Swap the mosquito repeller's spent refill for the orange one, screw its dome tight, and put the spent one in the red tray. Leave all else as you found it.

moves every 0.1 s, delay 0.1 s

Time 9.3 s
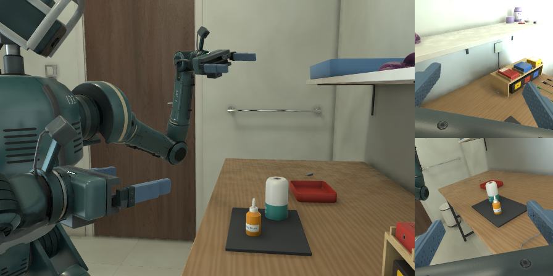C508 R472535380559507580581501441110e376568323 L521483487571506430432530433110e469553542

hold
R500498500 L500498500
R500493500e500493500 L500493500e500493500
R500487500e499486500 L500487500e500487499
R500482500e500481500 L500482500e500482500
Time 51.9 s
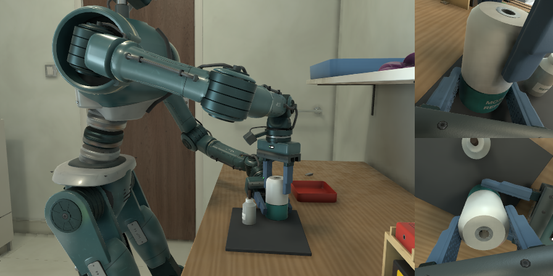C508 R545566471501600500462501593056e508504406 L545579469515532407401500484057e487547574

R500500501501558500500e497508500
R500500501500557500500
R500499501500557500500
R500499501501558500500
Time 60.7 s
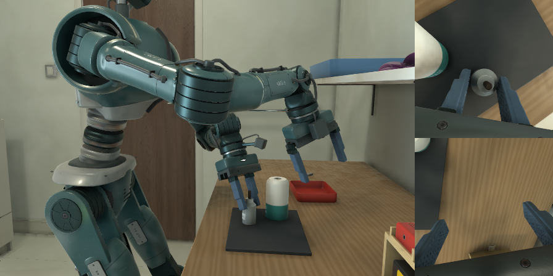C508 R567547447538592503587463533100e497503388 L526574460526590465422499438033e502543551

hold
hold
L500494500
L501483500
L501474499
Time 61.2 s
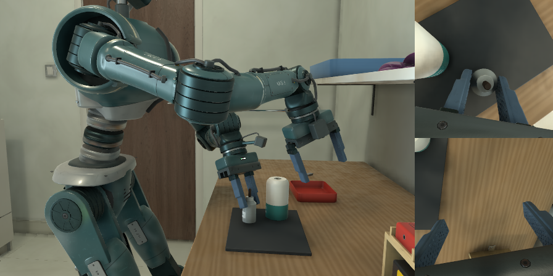C508 R567547447538592503587463533100e497503388 L526571460526590465422499438033e503542551

L500472500e514489496
L500478500e517486499
L500490500e510491500
L500497500
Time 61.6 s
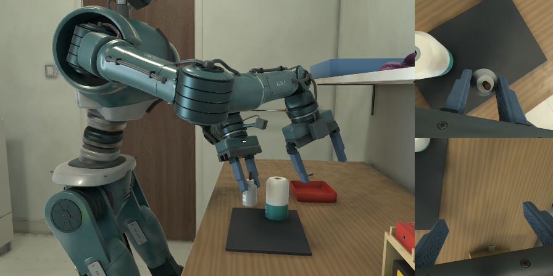C508 R567547447538592503587463533100e497503388 L526562460526590465422499438033e508537550

L500500500
hold
hold
L503494511500497500500
L506487524500495500500
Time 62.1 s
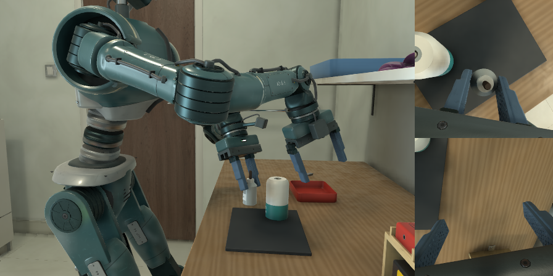C508 R567547446538592503587463533100e497503388 L526561462527590466423499436033e508537551

L509480535500493500500e508489528
L511477542500492500500e511482535
L515478545501491500500e506484537
L520482546501491500500
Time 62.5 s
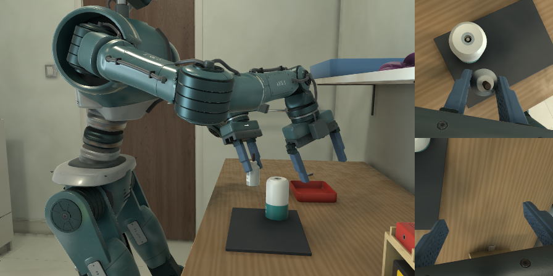C508 R567547447538592503587463533100e497503388 L531551479531590469431499428033e511531565

L527491544501491500500
L533499540501491500500
L538506536500491500500
L541512533500490500500
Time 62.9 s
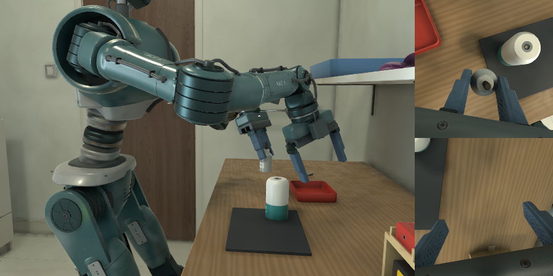C508 R567547447538592503587463533100e497503388 L543549496534590474440499420033e510528577

L542515530501491500500
L543516529501491500500
L542516529501491500500
L542516529501491499500
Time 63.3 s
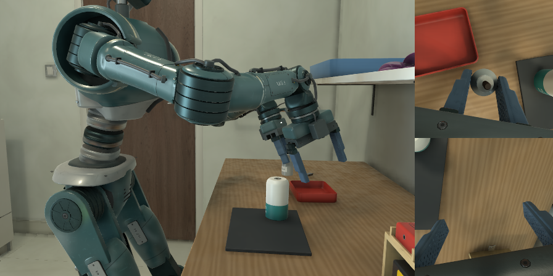C508 R567547447538592503587463533100e497503388 L565557511537591481454500411033e508525584

L542515528500491499500
L541515528500491500500
L533513523500493500500
L525509517500495499500
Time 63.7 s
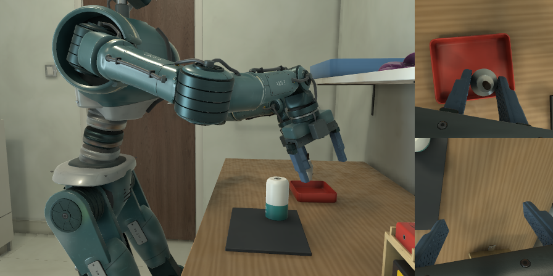C508 R567547447538592503587463533100e497503388 L582564523539591486466500406033e509524584

L513504509501497499500
hold
L500500499
hold
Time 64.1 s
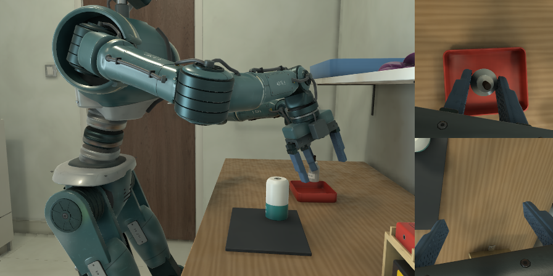C508 R567547447538592503587463533100e497503388 L586565525540591487468501405033e510523583

L500502499
L500512499500500499500
L499522500
L499523500501500499500
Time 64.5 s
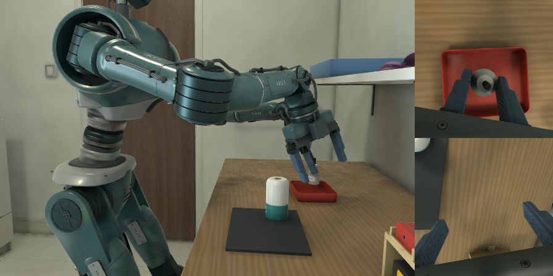C508 R567547447538592503587463533100e497503388 L586570525541590487468501405033e508525583

L500517499501500498500
L499511500
L499507501500500500527
hold
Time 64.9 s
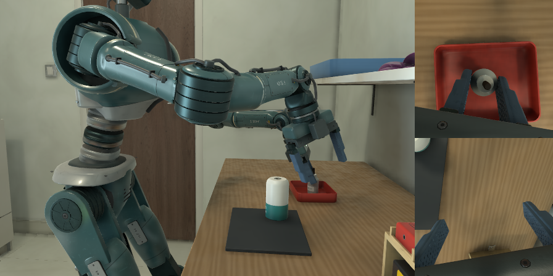C508 R567547447538592503587463533100e497503388 L586575525543590488468502405039e507527582

hold
hold
hold
hold
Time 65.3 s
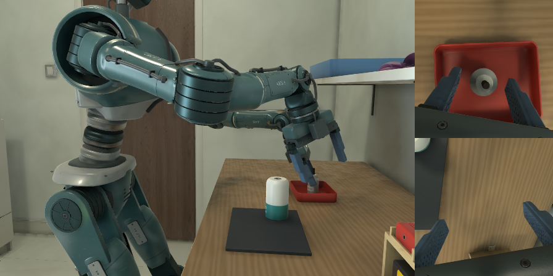C508 R567547447538592503587463533100e497503388 L585576525542590488468502405060e507527582

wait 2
L491495503500500500530
L481489506
L470484510
L464480512
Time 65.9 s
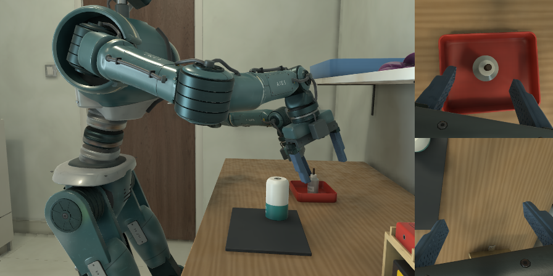C508 R567547447538592503587463533100e497503388 L580572526542590488468503405077e505527586

L461479513
L462479512
L468482510
L477487508
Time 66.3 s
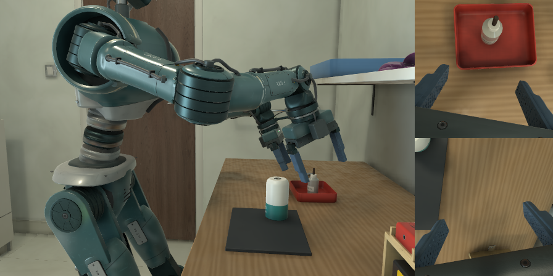C508 R567547447538592503587463533100e497503388 L561562533543590488468503405090e495522600

L488494504
L496499501
hold
hold
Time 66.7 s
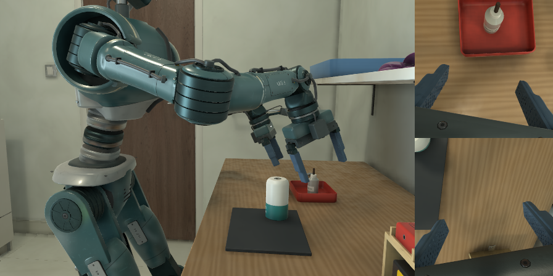C508 R567547447538592503587463533100e497503388 L558561534542590488468503405090e494521602

hold
hold
hold
hold
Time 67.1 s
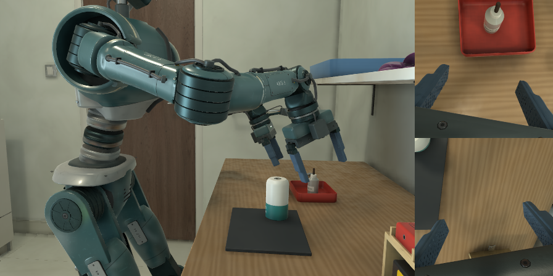C508 R567547447538592503587463533100e497503388 L558561534542590488468503405090e494521602

hold
hold
hold
hold
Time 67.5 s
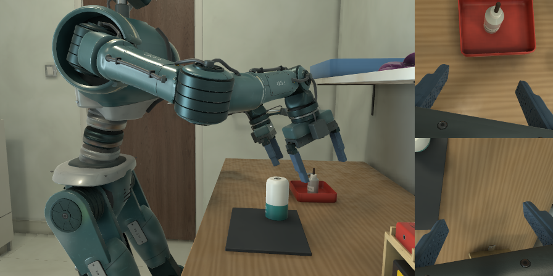C508 R567547447538592503587463533100e497503388 L558561534542590488468503405090e494521602

done
